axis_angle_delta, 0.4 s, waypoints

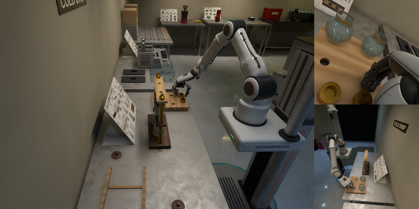R 316 -576 67, 0 0 -100, 94 -34 0, 55, tips 22 29 177, 34 104 178, 9 105 178, -14 57 94, -30 55 85. Base. Camera 622 829 840, -7 -85 -53, -100 6 3

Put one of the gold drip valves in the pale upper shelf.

position: 0.0 -0.1 -0.2; rotation: -0.99 0.05 0.14 0.2; gripper: 4.8; thumb: 0.0 0.7 0.0; index: 0.0 -0.5 0.0; middle: 0.0 -0.5 0.0; ring: 0.0 0.0 0.0; little: 0.0 0.0 0.0
base: 0.0 0.0 0.0
